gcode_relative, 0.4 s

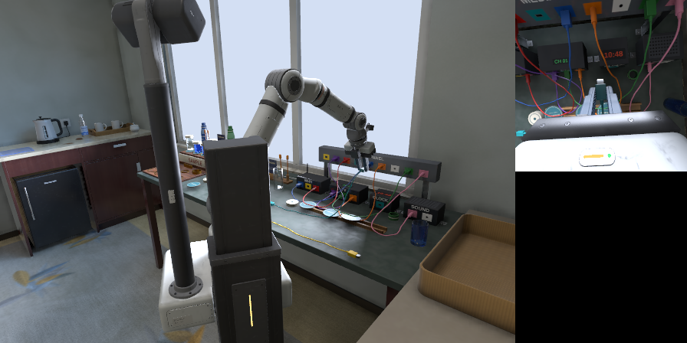R 320 -592 212, 19 -32 -93, -85 -52 0, 19. Base. Camera -815 88 615, 93 -19 -30, -22 -97 -6

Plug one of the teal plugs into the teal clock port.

G91 G1 X-1.2 Y-7.2 Z-92.1 A0.0 B0.0 C0.2 S9.5
